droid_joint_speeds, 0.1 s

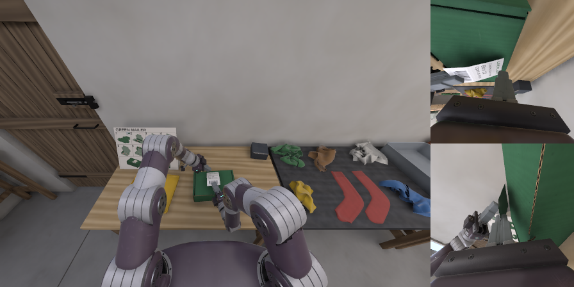R joints -29 40 81 66 7 -93 -88, 460 -1 112, 93 37 -7, -8 -1 -100, 0. L joints -4 55 9 84 -114 -37 37, 558 34 129, 17 -57 -81, 98 5 17, 0. Torso joints 770. Base. Camera 26 0 850, 73 -1 -69, -1 -100 0

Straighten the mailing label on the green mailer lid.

[-0.02, 0.21, -0.02, -0.15, 0.02, -0.04, 0.01, 1.00, -0.20, 0.08, 0.11, -0.05, 0.31, 0.14, -0.17, 1.00, 0.000, 0.000, 0.000, 0.00]
